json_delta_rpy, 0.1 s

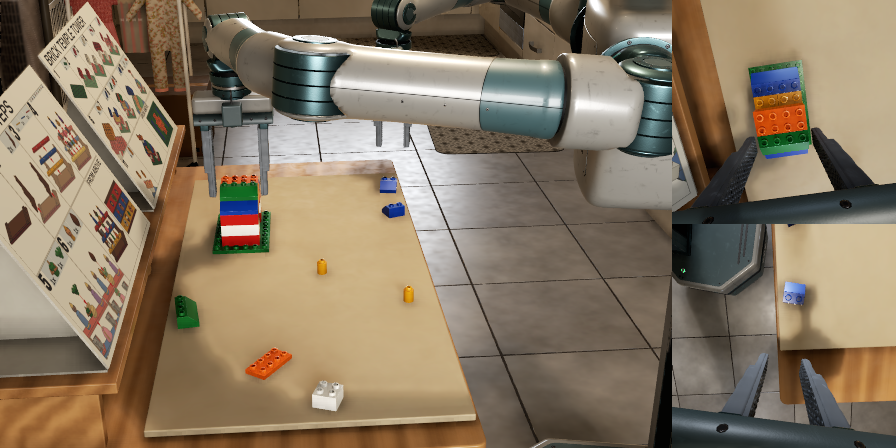R 457 -368 82, 0 0 -100, 100 3 0, 43. L 686 -7 113, 0 0 -100, -98 -19 0, 75. Base. Camera 289 1445 711, 14 -90 -41, -99 -15 -2

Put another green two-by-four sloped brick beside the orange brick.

{"right": {"position": {"x": -0.3, "y": 0.0, "z": 0.2}}, "left": {"position": {"x": -0.3, "y": 0.2, "z": 1.2}}}
